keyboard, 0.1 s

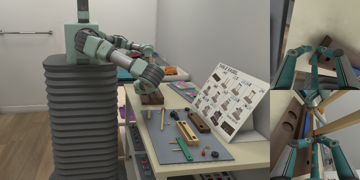R 127 470 1418, 36 28 89, 86 -47 -20, 7, tips 0 -12 145, 10 6 146, -10 5 146. L 108 523 1710, 1 100 -10, 90 -5 -43, 19, tips 0 18 147, 16 -9 147, -14 -10 146. Base. Camera 571, 1 33 94, 100 -2 0

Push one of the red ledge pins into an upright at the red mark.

R> w1 z4 L> z4
